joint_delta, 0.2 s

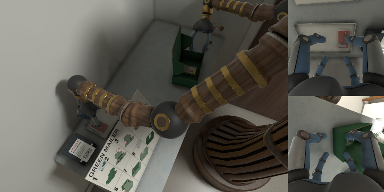R joints -11 31 -4 49 37 -99 -74, 605 46 69, -43 47 -77, 15 88 45, 88, tips 0 -54 179, 53 0 179, 0 54 179, -54 0 179. L joints -93 -50 101 61 50 -79 -39, 485 794 98, 0 -1 -100, -98 22 0, 93, tips 0 57 179, 56 0 179, 0 -56 179, -56 0 179. Torso joints 609. Base. Camera -21 723 972, 47 -19 -86, -48 -88 -7

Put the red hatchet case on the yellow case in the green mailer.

R497491496509490512503499t500500500i494492500m494498500r501500500 L504496499461505525467501t500500500i499500500m500501500r500500500 B500500500
